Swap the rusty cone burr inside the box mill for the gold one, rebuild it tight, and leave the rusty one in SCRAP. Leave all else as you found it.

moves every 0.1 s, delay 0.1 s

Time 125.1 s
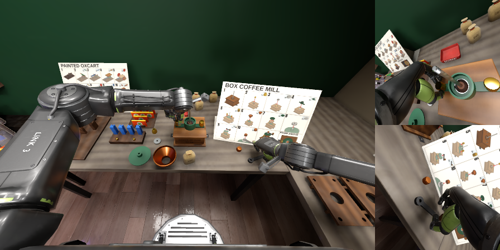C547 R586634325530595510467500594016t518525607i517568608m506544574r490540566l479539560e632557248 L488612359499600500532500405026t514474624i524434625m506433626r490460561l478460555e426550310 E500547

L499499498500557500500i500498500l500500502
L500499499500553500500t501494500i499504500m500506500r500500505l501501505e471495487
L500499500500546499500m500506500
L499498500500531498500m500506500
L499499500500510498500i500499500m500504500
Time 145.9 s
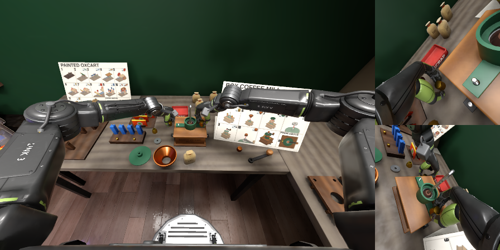C547 R517612358499600500438499578016t516530624i523561625m506562625r490543556l478542551e597548299 L474634379500600500466500406029t515475624i524431625m507431625r490460566l479461560e413559306 E500547

R501499500500534500500t500496500i500505500m500504500
R500499500500544500500t500496500m500504500
R499498499500552500500
R498497499500557500500t499499500i500502500m500502500r500498502l500500503
R498498499500559499500i500502500m500502500r499499506l500499503
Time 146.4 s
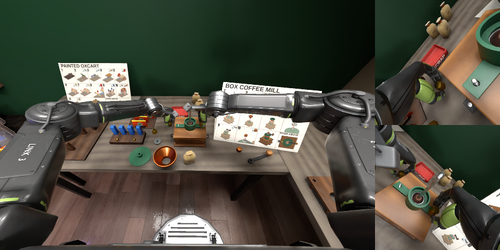C547 R518613358499600499500501600026t517525624i524566625m506567625r491542556l478542551e588550304 L474636379500600500466500406029t515475624i524431625m507431625r490460566l479461560e413560305 E500547

R498499498500556499500t499505500i500496500m501495500r499499510l501497508
R499499498500548499500t499505500i500496500m501495500
R500499498500533499500t499502500m500495500r500500504l501499505
R500499498500511500500t500499500i500496500m500496500
R501499498500488500500t501505499i500499500m500498499
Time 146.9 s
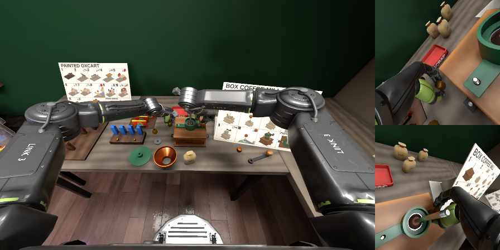C547 R518613358500600501579500561021t515527625i524564625m507564625r490540566l479539559e567553310 L474635379500600500466500406029t515475624i524431625m507431625r490460566l479461560e414560305 E500547

R501499499500467500500t501510498i499498499m500496498r500500497l500500498
R501499499499453500500t500509498m500498498
R501499499500445500500t499509498i499498499m500497499r500500497l501500497
R502499499500443500500t499510497i500497499m500496498r500500497l501501497
R502499499500444500500t499511497i500496499m500495498r500500497
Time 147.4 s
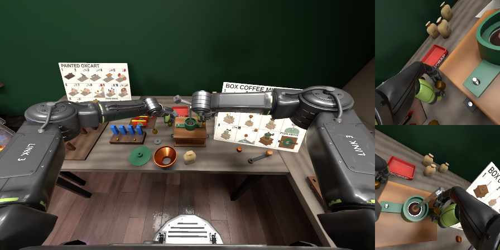C547 R517613358500600500528500596018t516529624i523562625m506562625r490540563l479539557e582550307 L474635379500600500466500406029t515475624i524431625m507431625r490460566l479461560e414560305 E500547

R502499499500447500500t499513496i500495499m499494498r500500497l500500498e531497484
R502499500501453500500t499515495i499494498m499493497r500500497l500500498
R501499500501464501500t499509498i499496499m500495499r500500499e512493492
R501499500501484501500t500502500i500499500m501499500r500500501l500500501
R501499501500505501500t500498500i500502500m501502500
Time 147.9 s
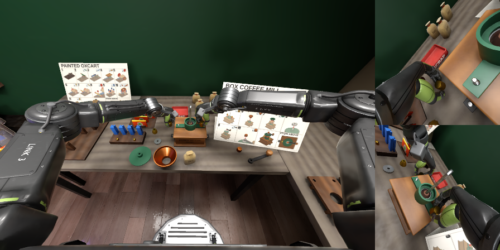C547 R517613358500600500442500582017t517530624i523562625m506562625r490540559l479540554e596547300 L474635379500600500466500406029t515475624i524431625m507431625r490460566l479461560e413560305 E500547

R501499500500525500500t500496500i500504500m500504500e494503504
R501499500500538500500
R499499499500547500500
R499499499500554500500t499499500i500501500m500502500r500500502l500500502
R498498499501558500500i500501500m500502500
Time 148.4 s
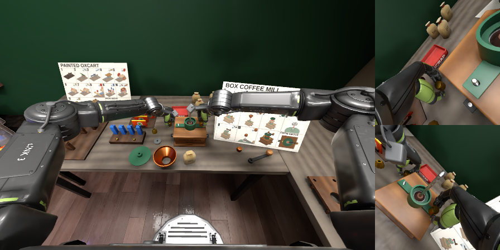C547 R518613358500600499487500599026t517526624i524566625m507566625r490540561l479540555e590547302 L474635379500600500466500406029t515475624i524431625m507431625r490460566l479461560e413560305 E500547

R498498499501559500500t498504500i500498500m500497500r500500505l500499504
R499499499500553499500t499505500i500497500m500495500
R499499498499544499500
R500499498499525499500t500499500i500497501m500496500
R500499498500503500500t501499500i500497501
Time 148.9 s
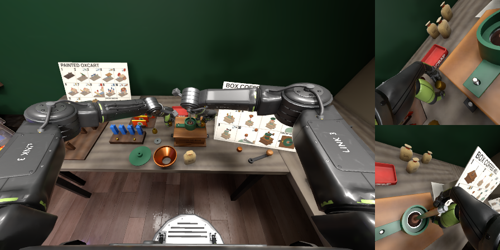C547 R517613358499600500576500565021t514528625i524564625m507563625r490540566l478539559e568550310 L474635379500600500466500406029t515475624i524431625m507431625r490460566l479461560e414560305 E500547

R501499499500479500500t501501500i500498500m500499500
R501499499500460500500t501507499i500499499m500498499r500500499
R501499499500449500500t501510498i500499499m500497499r500500497l501501498
R501499499500444500500i499498499m500496498
R501499499500444500500t499510497m499495498r500500497l501501497
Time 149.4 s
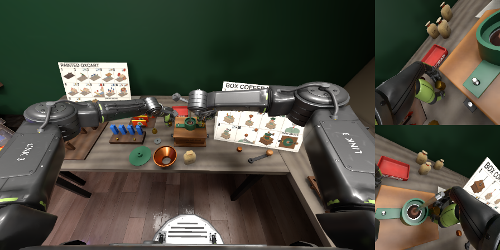C547 R517613358500600500540500592018t516529625i524562625m507563625r490540565l479539559e578548308 L474635379500600500466500406029t515475624i524431625m507431625r490460566l479461560e413560305 E500547

R502499499500445500500t498511497i499497499m499494498r500500497e536498483
R502499499500450500500t498512496i500496498m500493497r500500497l500500498e525492486
R502499499500456501500t498512496i500495498m500493497l500500498e514490491
R501499500500472501500t499506499i500498500m500496499r500500499l500500499e506490495
R501498501500494501500t500499500i499500500m499500500r500500502l500500501
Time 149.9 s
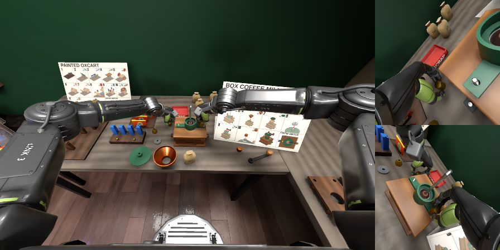C547 R517613358501600500446500584016t517531624i524562624m506563625r490540561l479540555e595545300 L474635379500600500466500406029t515475624i524431625m507431625r490460566l479461560e413560305 E500547

R501499500500515500500t500497500i499503500m500502500r500500502e498505502
R501499500500531500500t499496500i500505500m500505500e495513505
R500499500500542501500
R500499499500550500500t500498500i500502500 L500499499
R499498499500556500500t499499500m500502500r500500502l500500502
